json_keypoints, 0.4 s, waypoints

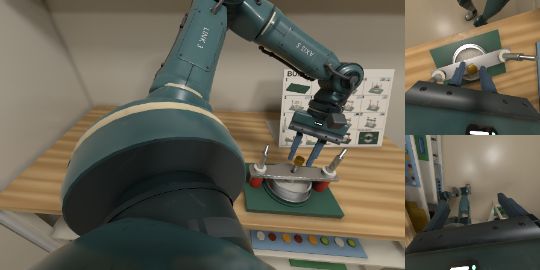R 307 -281 263, 0 0 -100, 0 -100 0, 110. L 399 300 145, -23 -19 -96, -63 78 0, 34. Base. Head 72 39. Camera 55 81 484, 23 74 -64, 95 -30 0
{"right": {"points": [306.9, -281.4, 382.8, 307.0, -216.3, 262.9, 307.0, -346.3, 262.7]}, "left": {"points": [426.7, 322.4, 260.1, 382.3, 321.0, 145.4, 415.9, 279.3, 145.4]}, "base": [0.0, 0.0, 0.000], "head": [1.263, 0.688]}

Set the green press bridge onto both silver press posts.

{"right": {"points": [306.9, -281.4, 383.0, 307.0, -216.3, 263.1, 306.9, -346.3, 263.0]}, "left": {"points": [427.5, 319.9, 287.0, 374.8, 327.9, 172.3, 425.5, 266.6, 172.3]}}
